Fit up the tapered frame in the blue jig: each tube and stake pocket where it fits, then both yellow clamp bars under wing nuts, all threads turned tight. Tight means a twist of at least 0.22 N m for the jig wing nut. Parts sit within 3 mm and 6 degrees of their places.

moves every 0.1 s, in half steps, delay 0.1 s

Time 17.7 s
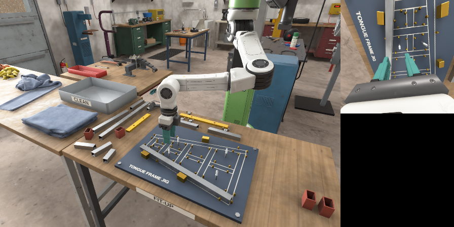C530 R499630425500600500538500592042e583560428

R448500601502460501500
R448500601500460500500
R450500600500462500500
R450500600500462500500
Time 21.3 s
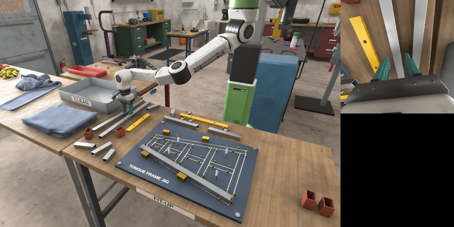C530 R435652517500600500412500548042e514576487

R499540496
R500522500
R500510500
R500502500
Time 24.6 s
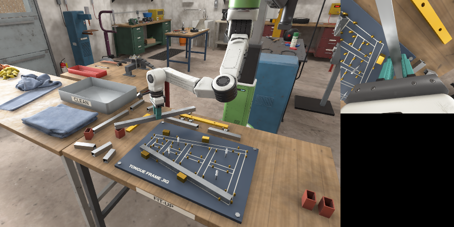C530 R484639484500600500461500592025e562579442

R593496439501534498500
R593496439501534498500e605474470
R593494439499534498500
R592496441499534498500
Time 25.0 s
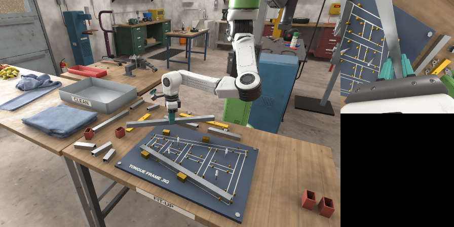C530 R505639470500600500490500599025e583574434

R593498439500534500500
R590502441500532500500
R585510445501530498500
R574520453499526498500
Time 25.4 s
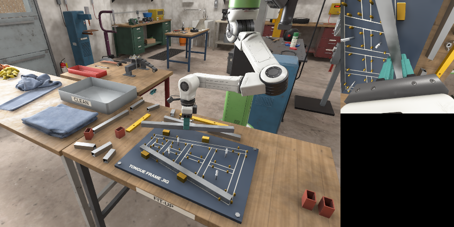C530 R524640458499600500515500599025e604565431

R552528465499518498500
R531532480501510498500
R513522491
R505508497500500500500
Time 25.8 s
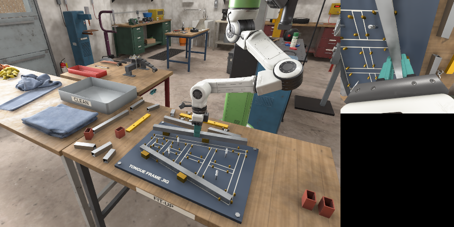C530 R535646450500600500530500595025e615562432

R500498500
hold
hold
R500502500
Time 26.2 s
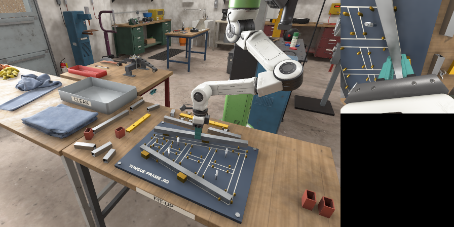C530 R536648450500600500530500595025e616562432

R501508498
R502514499
R502518501
R499516502
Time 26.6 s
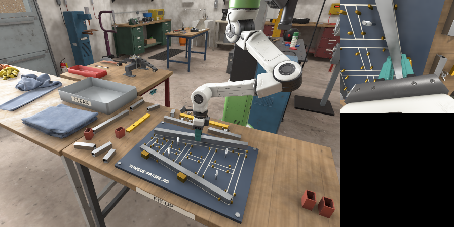C530 R536651450500600500530500595025e616564433

R498510499
R500508500
R502508501
R502508501
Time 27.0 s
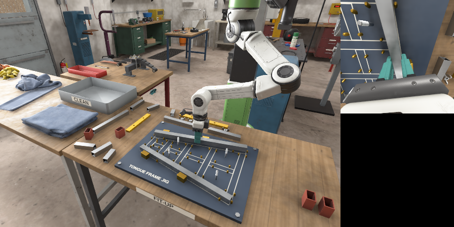C530 R536654449500600500530500595025e615566433

R500508500
R500506500
hold
hold
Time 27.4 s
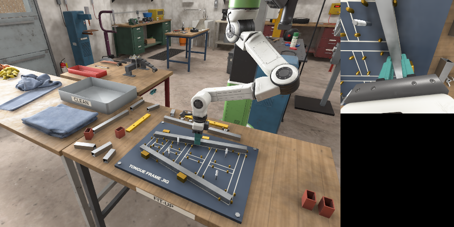C530 R536656450500600500530500595025e615567434

R500496500
hold
hold
R500500500500500500517
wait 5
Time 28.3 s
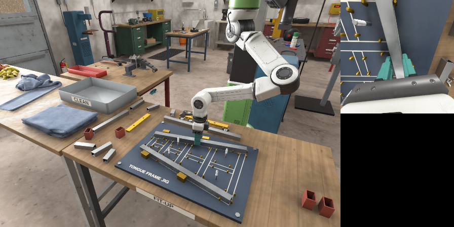C530 R536656449500600500530500595034e615567434

hold
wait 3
R502488501
R499474502
R498450506
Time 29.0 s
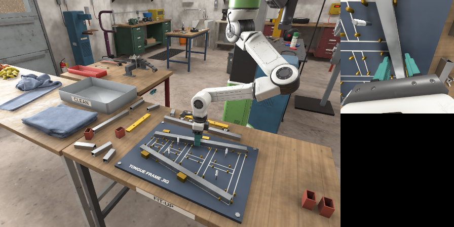C530 R536656450500600500530500595042e615567434

R495434517
R486432542498504499500
R474444569500508500500
R466464588500510500500e446516493
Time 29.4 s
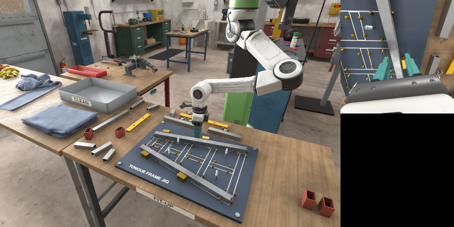C530 R536646452500600500530500595042e614561432

R466484596501510498500e432532499
R465496600501512498500e422540502
R465500600500512500500
R465502600500510500500
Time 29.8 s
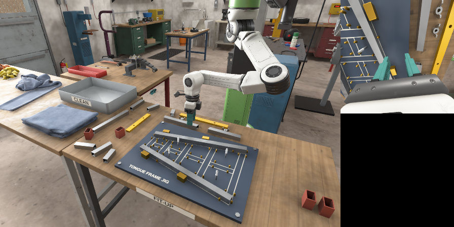C530 R528639473500600500538500592042e601566431

R465502598500510500500
R465506592500510500500
R470512583500510500500
R477518564500508500500
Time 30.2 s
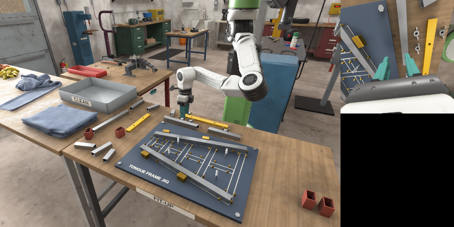C530 R521640490500600499544500590042e582575434

R485520544
R492516521
R498510508
hold
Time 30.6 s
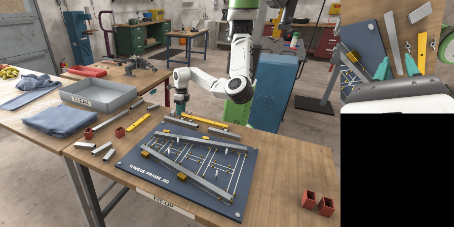C530 R517643502500600499548500588042e573580439

hold
R500500500
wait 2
R497510497500502500500
R496524493
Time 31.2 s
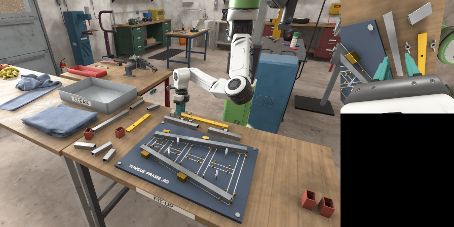C530 R517644503500600499548500588042e573580439

R496542493
R495554494
R497552497e511522512
R500542500
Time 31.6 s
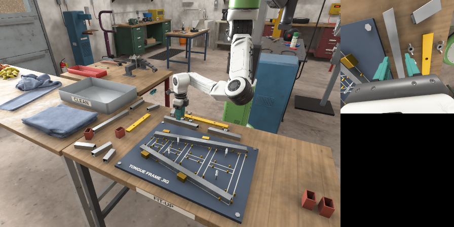C530 R516652501500600499549500587042e574582440

R500524500
R500510500
hold
hold
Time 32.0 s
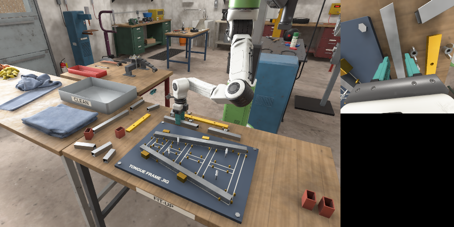C530 R516658501500600499549500587042e575585442

hold
R500500500502500501460
R500500500502500501460
R500500500500500500460
hold
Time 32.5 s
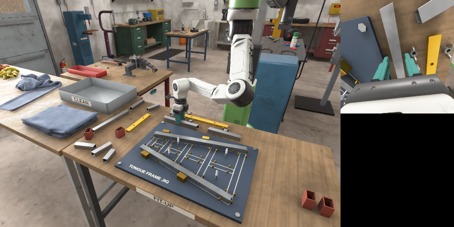C530 R516658501500600500549500587042e575585441

R500498500500500500464
hold
hold
hold
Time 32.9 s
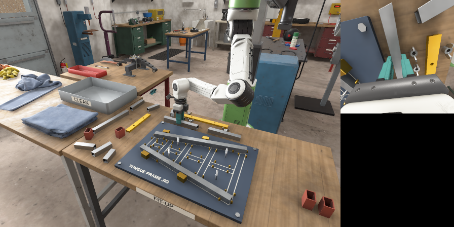C530 R516658501500600500549500587025e575585441

R500492500
R500480500
R501456498500502500500
R502430494500504500500
R506416479500510500500
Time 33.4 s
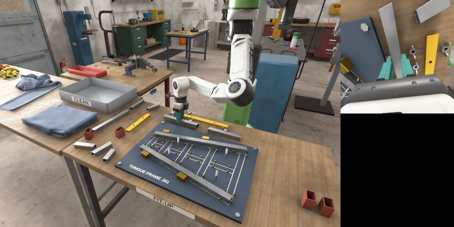C530 R516654501500600500549500587025e575583440

R514418458500522500500
R520438439500532500500
R523466429500536500500e548434464
R524486426500538500500
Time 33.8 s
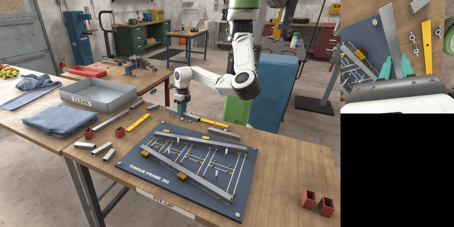C530 R518639493500600500561500579025e578570433

R524494426498538499500
R524496426498538499500
R524498426500538500500
R524498426500538500500
